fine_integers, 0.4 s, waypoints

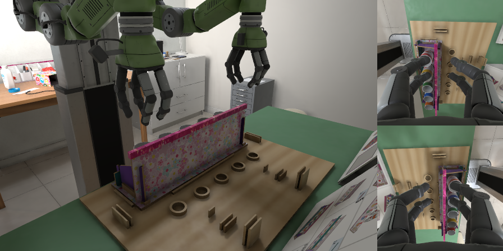R 503 -190 1079, 0 0 -100, -100 1 0, 40, tips 19 -28 147, 18 28 147, -18 28 147, -18 -28 146. L 507 181 1079, 0 0 -100, 100 -1 0, 40, tips 18 28 147, 18 -28 147, -18 -28 146, -18 28 147. Base. Camera 901 -468 1257, -64 66 -40, 72 70 -1
50345,-18969,107889,-22092,22326,85,3982,1860,-2820,14680,1842,2762,14677,-1842,2798,14663,-1842,-2794,14643,50667,18077,107922,22311,22093,-59,3952,1844,2789,14704,1842,-2762,14715,-1842,-2752,14631,-1842,2756,14701,0,0,0

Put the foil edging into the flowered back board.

done
